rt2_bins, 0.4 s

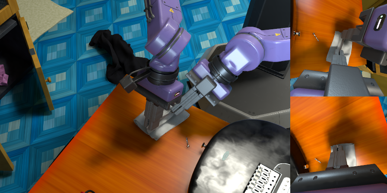R 713 -94 750, 34 6 -94, -19 -97 -13, 2. L 648 -60 753, 56 -43 -71, -18 -90 41, 2. Camera 1127 122 1480, -52 -30 -80, -52 86 2

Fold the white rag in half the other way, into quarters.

0 128 128 127 128 128 127 184 128 128 128 128 128 128 185
